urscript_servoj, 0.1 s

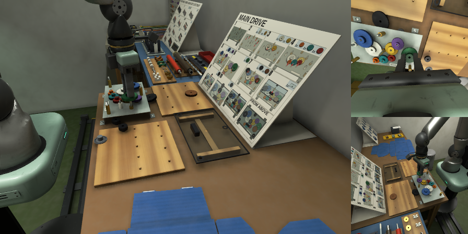R joints 45 0 57 132 1 48 -4, 365 69 93, 1 1 -100, 26 -97 0, 20. Torso joints 396. Base. Camera 363 -534 362, 19 83 -53, 97 -24 -2
servoj([0.7851, -0.0071, 0.9886, 2.2990, 0.0131, 0.8402, -0.0631])
rq_move(208)
set_torso([0.396])
set_base([0.000, 0.000, 0.0000])

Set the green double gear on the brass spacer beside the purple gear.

servoj([0.7768, 0.0188, 0.9930, 2.3068, -0.0167, 0.8180, -0.0311])
rq_move(219)
